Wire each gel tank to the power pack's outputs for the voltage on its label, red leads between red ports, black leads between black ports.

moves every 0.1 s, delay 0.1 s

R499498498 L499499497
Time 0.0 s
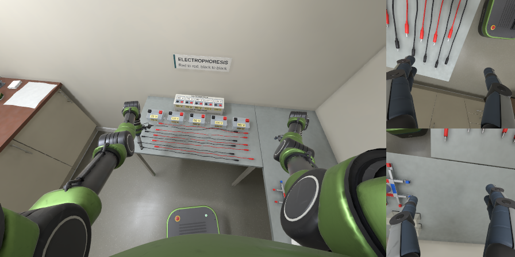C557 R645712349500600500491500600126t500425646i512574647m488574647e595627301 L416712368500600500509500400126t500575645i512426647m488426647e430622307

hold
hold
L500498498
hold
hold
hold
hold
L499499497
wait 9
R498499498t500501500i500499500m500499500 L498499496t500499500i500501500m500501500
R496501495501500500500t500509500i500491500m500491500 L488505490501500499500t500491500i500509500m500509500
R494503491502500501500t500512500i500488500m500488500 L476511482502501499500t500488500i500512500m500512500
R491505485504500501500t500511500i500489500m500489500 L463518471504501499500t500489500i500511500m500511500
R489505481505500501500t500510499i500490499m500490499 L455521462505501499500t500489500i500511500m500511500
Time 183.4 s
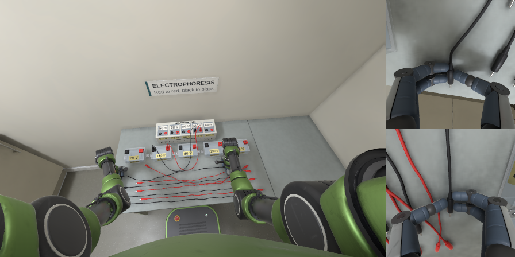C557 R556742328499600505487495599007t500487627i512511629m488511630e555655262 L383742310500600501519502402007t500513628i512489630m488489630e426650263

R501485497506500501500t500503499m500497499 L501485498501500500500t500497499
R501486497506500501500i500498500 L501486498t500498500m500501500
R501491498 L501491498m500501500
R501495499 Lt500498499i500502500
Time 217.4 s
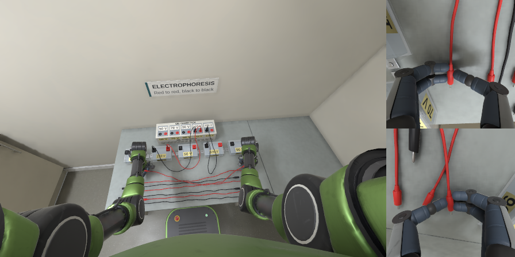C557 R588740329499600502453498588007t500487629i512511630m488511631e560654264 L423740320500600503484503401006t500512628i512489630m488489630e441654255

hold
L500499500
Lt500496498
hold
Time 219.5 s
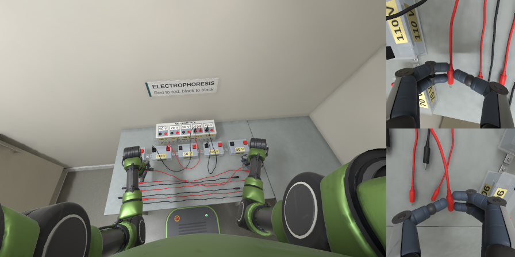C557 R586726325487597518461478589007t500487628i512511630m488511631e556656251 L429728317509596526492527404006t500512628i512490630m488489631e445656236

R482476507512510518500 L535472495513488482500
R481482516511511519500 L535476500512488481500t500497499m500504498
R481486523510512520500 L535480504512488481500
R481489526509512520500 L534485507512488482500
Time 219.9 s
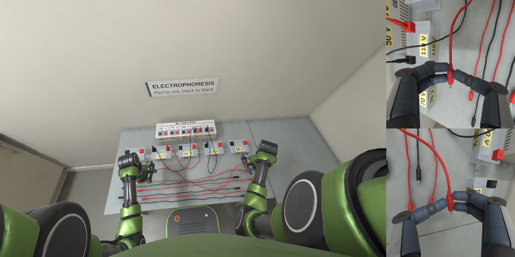C557 R580717327471589535478459588007t500487628i512511630m488511631e554656246 L441718315522587543512542410005t500512628i512489630m488489631e448655224

R480489527508511521500i500498499m500497498 L534488509512488482500
R480489527507511521500 L533490510513489482500
R479488527506511521500 L533490511513489482500
R479487528505511522500 L533492511513488482500
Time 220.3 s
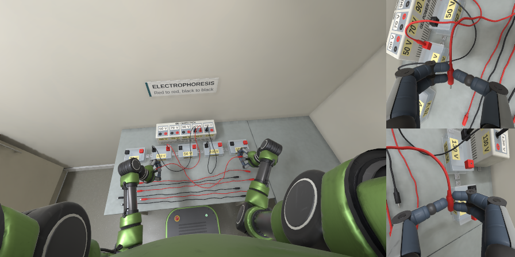C557 R573713337457577548501448585007t500487628i512511630m488511631e556656249 L453713319532575558534549419006t500512629i512490630m488489631e450654217

R478486529504511522500 L533492513513488482500
R479485530504511522500 L532493513513488481500
R479485529504512522500 L532493514513489482500
R478485529504512522500 L532494514512489482500
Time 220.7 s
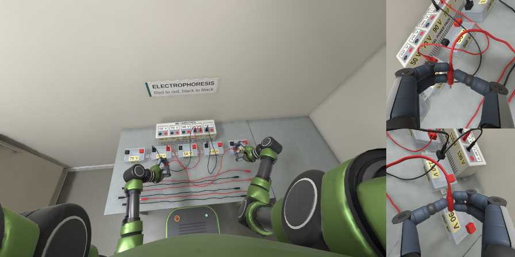C557 R565708347447562558526447581007t500487628i512511630m488511630e558656254 L464710324536558573555550433006t500512629i512490630m488489631e450653212

R478484529504512522500 L532493514512489482500
R477484529504512522500 L531493514512489482500
R477484530504512522500 L531493514512489482500
R477485531504512522500 L531492515512489482500
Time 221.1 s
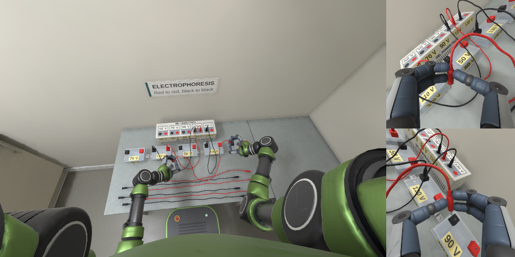C557 R558703358442545568550453573007t500487628i512511630m488511630e560656257 L475707329536539585573545448006t500512629i512490630m488489631e446652209

R478485530504512521500 L531491516511489483500
R478485530503512521500 L531489516511489483500
R477485529503513521500 L531488516510489484500
R477486529503513521500 L531487515509489484500
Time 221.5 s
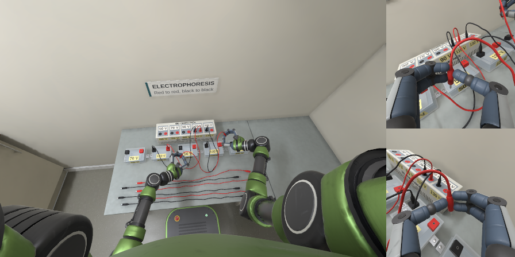C557 R550698369443527578570465563007t500487628i512511630m488511630e560655260 L485704335530521593587534464006t500512629i512490630m488489631e441653211

R475489529503513522500 L530486515508489485500
R473492530504512522500 L530484515507490485500
R470498530503512521500 L529483516506490486500
R471504529502512519500 L528484516504491487500
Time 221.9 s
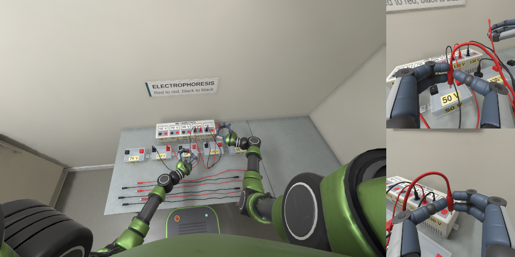C557 R542693380451511586585483550007t500487628i512511630m488511630e560655263 L496699341520506598596521479006t500512629i512490630m488489631e437654219

R478515520501510514500 L521488512502494491500
R488522511 L512493506501497494500
R495520502
L501498499
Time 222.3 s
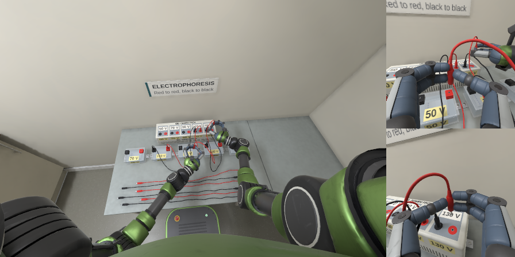C557 R534697388460501592592499540007t500487628i512511630m488511630e559653269 L503695345512501599599510488006t500512629i512490630m488489631e438655225

R499503498500500500500 L500499499
hold
hold
hold
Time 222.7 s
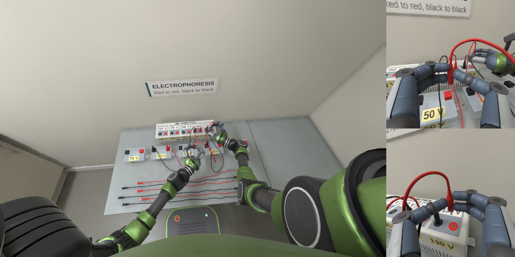C557 R534700388461501592592499539007t500487628i512511630m488511630e559653272 L504694346512500599599508488006t500512629i512490630m488489631e438655226

hold
R500499500
hold
hold
R499499500
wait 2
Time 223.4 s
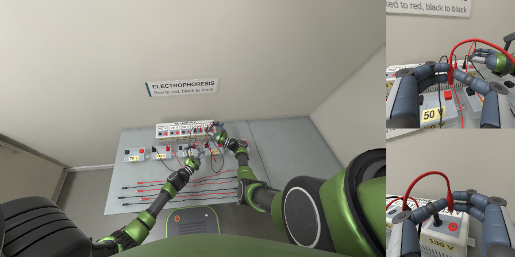C557 R534700388461501592592499539007t500487628i512511630m488511630e559653272 L503694346512500599599508488006t500512629i512490630m488489631e438655226

hold
L500500499
R500504499e500505501 L500504499e500505501
R500511499e500512501 L500511499e500512500
R500517499e500518501 L500517499e500518500
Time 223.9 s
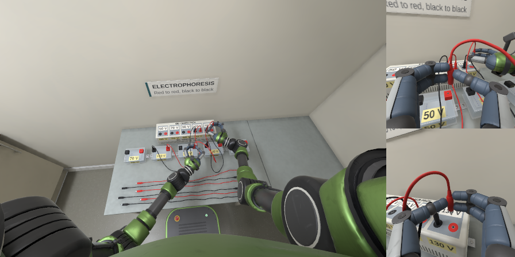C557 R534700388461501592592499539007t500487628i512511630m488511630e559653272 L504694346512500599599508488006t500512629i512490630m488489631e438655226

R500516499e500518500 L500517499e500518500
hold
hold
hold
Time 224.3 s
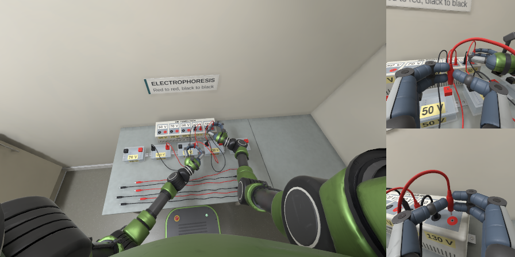C557 R534700388461501592592499539007t500487628i512511630m488511630e559653272 L504694346512500599599508488006t500512629i512490630m488489631e438655226

hold
hold
hold
hold
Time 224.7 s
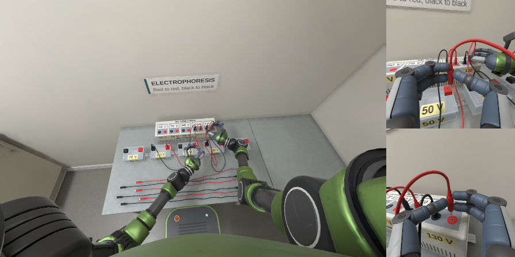C557 R534700388461501592592499539007t500487628i512511630m488511630e559653272 L504694346512500599599508488006t500512629i512490630m488489631e438655226

hold
R500503499
R500506499501500499500
R500508499
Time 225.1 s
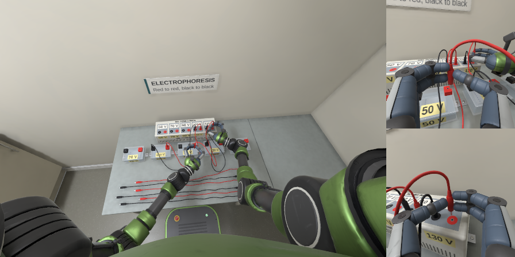C557 R534700388461501592592499539007t500487628i512511630m488511630e559653272 L504694346512500599599508488006t500512629i512490630m488489631e438655226

R500508499
R500507499
R500506499
hold
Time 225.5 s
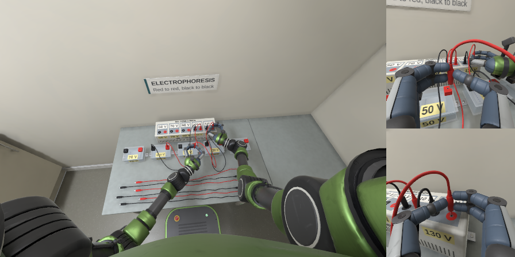C557 R534703388461500592592498539007t500487628i512511630m488511630e560652275 L504694346512500599599508488006t500512629i512490630m488489631e438655226

hold
hold
hold
hold
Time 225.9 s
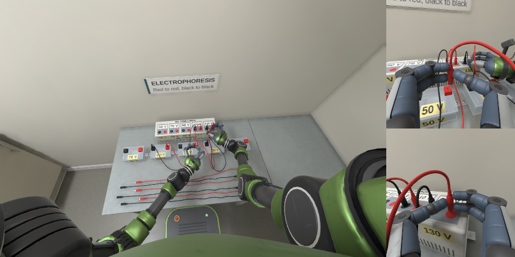C557 R534704388461500592592498539007t500487628i512511630m488511630e560652276 L504694346512500599599508488006t500512629i512490630m488489631e438655226

hold
hold
hold
R499501499t500505498i500495498m500496498
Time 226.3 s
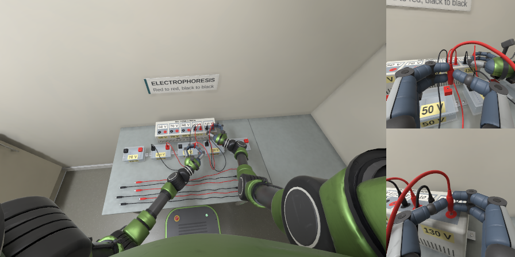C557 R534704389461500592592498539007t500487628i512511630m488511630e560652276 L504694346512500599599508488006t500512629i512490630m488489631e438655226

R499503499t500510494i500491495m500492495
R500505499t500515490i500488493m500488493
R500508499i500488493m500487493
R500510498
R500510499
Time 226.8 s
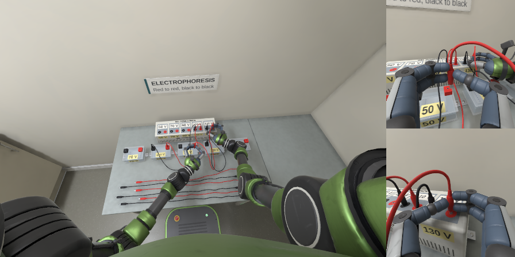C557 R534705389461500592592498539005t500489627i512511630m488510630e560651278 L504694346512500599599508488006t500512629i512490630m488489631e438655227

R500511498499500500500i500487493
R500513498
hold
hold
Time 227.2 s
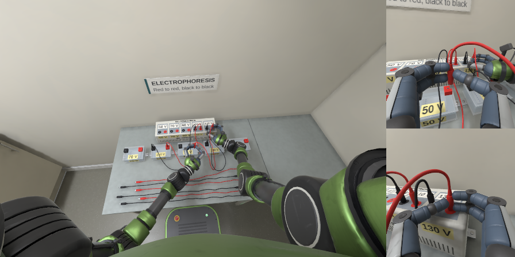C557 R534707389461500592592498539004t500489627i512511630m488510630e561650282 L504694346512500599599508488006t500512629i512490630m488489631e439656227

hold
hold
R500505498
R500502498
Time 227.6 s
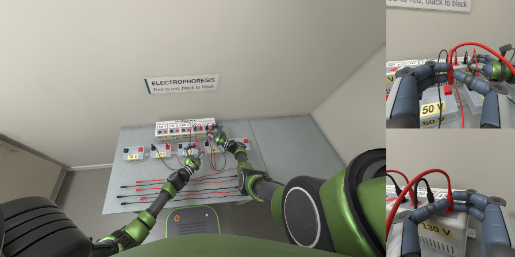C557 R535707390461500592592498539004t500489627i512511630m488510630e561650282 L504694346512500599599508488006t500512629i512490630m488489631e439656228

R499501498t500509495i500492495m500492496 L500500501
Rt500501500i500499498m500500499
Rt500494502i500505500m500506500
Rt500493502i500506500m500507500
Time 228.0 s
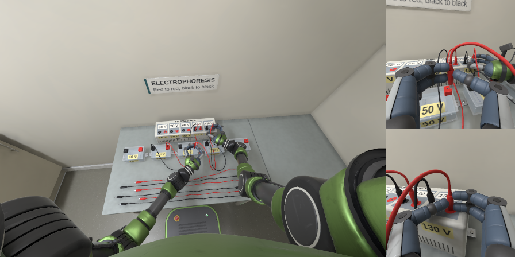C557 R534707389461501592592498539006t500488627i512512630m488511630e561650279 L504694346512500599599508488006t500512629i512490630m488489631e438655226

R500502499t500493503m500506501
Rm500506501
R501501499i500501500
Rm500506501
Rm500505502
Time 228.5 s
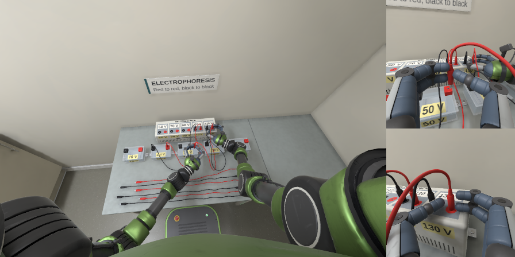C557 R534707389461501592592498539018t500481630i512517630m488515629e561650280 L504694346512500599599508488006t500512629i512490630m488489631e439655227

Rm500505502
Rt500500499
Rt500501499m500504502
Rm500504502
Rt500501500
R501500497t500501500m500503502
R503499494
R505497489m500502502
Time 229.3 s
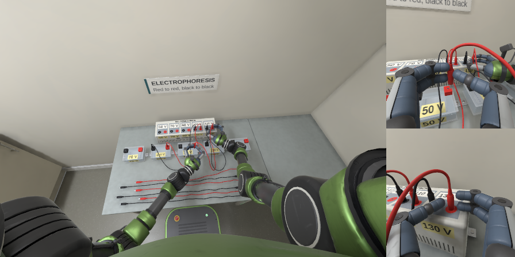C557 R534707388461501592592498539018t500482629i512517630m488518631e561650279 L504694346512500599599508488006t500512629i512490630m488489631e438655226

R507494484m500501501
R506493484m500499500
Rm500498499
Rm500497498
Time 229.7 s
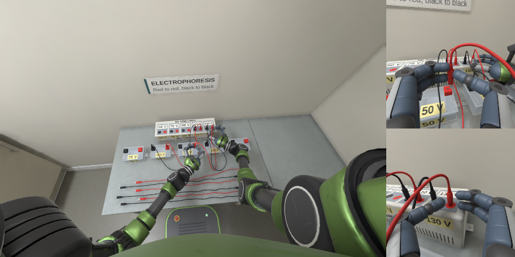C557 R536705384461501592592498539019t500482629i512517630m488519633e560653272 L503694346512500599599508488006t500512629i512490630m488489631e438655226

hold
R500499499
hold
hold
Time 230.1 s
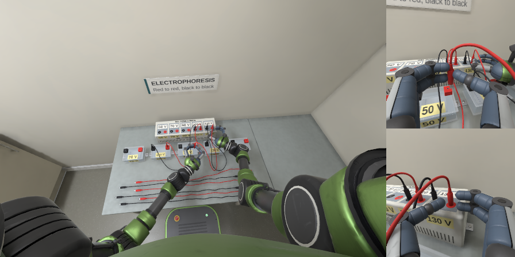C557 R536705383461501592592498539017t500482629i512517630m488517631e560653271 L504694346512500599599508488006t500512629i512490630m488489631e438655226

hold
R500490498t500498500i500502500m500501500
R501481497
R502472496i500501500
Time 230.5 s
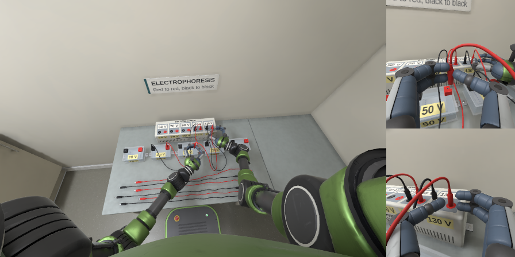C557 R537704383461501592592499539019t500482629i512518630m488517631e560653270 L503694346512500599599508488006t500512629i512490630m488489631e438655226

R503467493m500501500 L500499499
R508459488500500500500 L504498501
R516454483499501500500 L510496503
R530457476497502499500 L521493508501501500500
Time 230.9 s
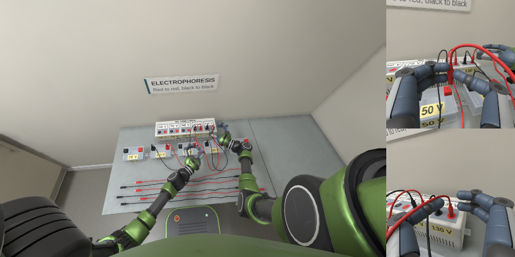C557 R538692381461501592592498539021t500480630i512518630m488518631e558655261 L504694346512500599599508488006t500512629i512490630m488489631e438655226

R542466470495504498500 L532490513501502499500
R551477464494505498500 L541489517501503499500
R554483461493506498500 L546489519501504499500
R554487460492507499500 L548493519501504500500
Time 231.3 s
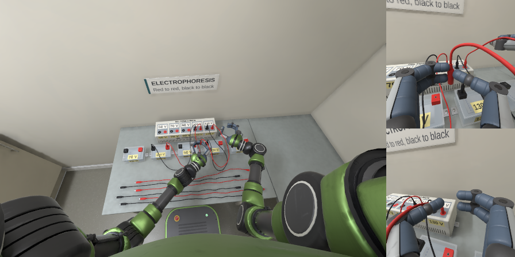C557 R553681371465508593594499535021t500480630i512518630m488518631e556656249 L515691351514499599599508486006t500512629i512490630m488489631e442656233

R553488459492507498500 L548496519500504500500
R553488459492507498500 L547500519500504500500
R553488459492507498500 L546502519499505500500
R552488459492507498500 L546504518499505501500
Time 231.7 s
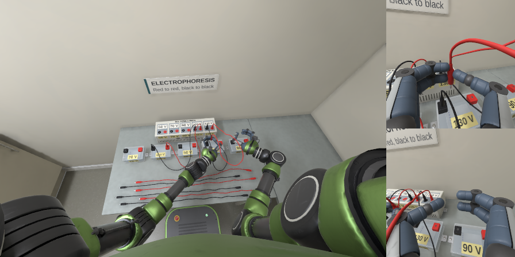C557 R571677357472518594596500528021t500480630i512518630m488518631e551656242 L531690358519498598598508482006t500512629i512490630m488489631e451656244

R550489461492507498500 L544504517499505501500
R543490466493506498500 L538504514499504501500
R534492473494505498500 L529503511499504501500
R520494483 L517502506
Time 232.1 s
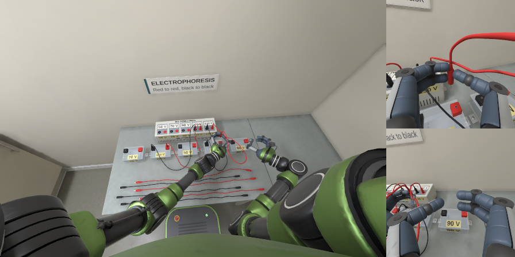C557 R587674345480527594598500521021t500480630i512518630m488518631e548656242 L545692364524499597597509476006t500512629i512490630m488489631e462653255

R509497491
hold
R499499499500500500500
hold
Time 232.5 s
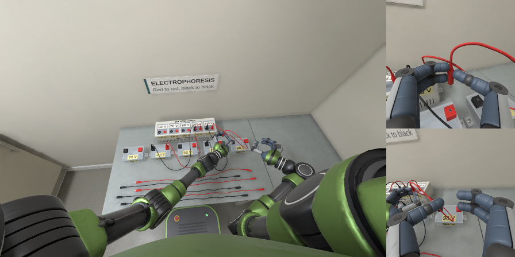C557 R591674342482529594598500519021t500480630i512518630m488518631e548656242 L549692365525500597596509475006t500512629i512490630m488489631e465651259

hold
hold
hold
hold
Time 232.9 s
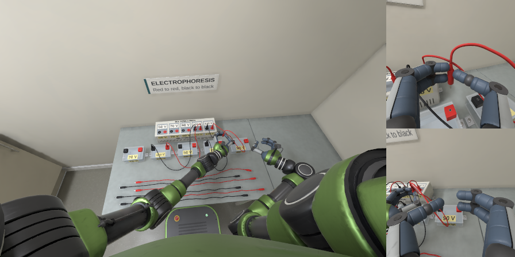C557 R591674342482529594598500519021t500480630i512518630m488518631e548656243 L549692365526500597596509475006t500512629i512490630m488489631e465651259

L498498499
hold
hold
hold
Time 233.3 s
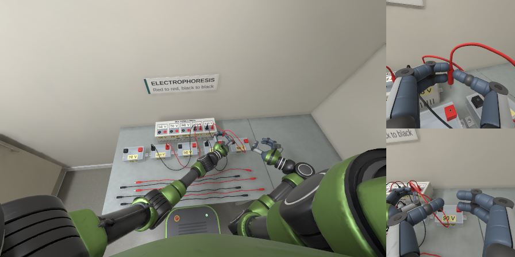C557 R591673342482529594598500519021t500480630i512518630m488518631e548656243 L549692365526500597596509475006t500512629i512490630m488489631e465651259

hold
hold
hold
hold
